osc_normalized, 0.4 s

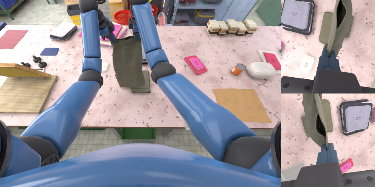R 729 23 563, 30 7 -95, 95 5 30, 3. L 728 161 541, 27 -28 -92, -96 -5 -26, 5. Base. Head 0 60. Camera 98 0 989, 50 0 -87, 0 -100 0

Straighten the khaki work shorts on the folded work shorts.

[0.046, 0.003, 0.001, 0.000, 0.000, 0.000, 1.00, 0.049, 0.007, -0.001, 0.000, 0.000, 0.000, 1.00, 0.000, 0.000, 0.000, 0.000, 0.000]
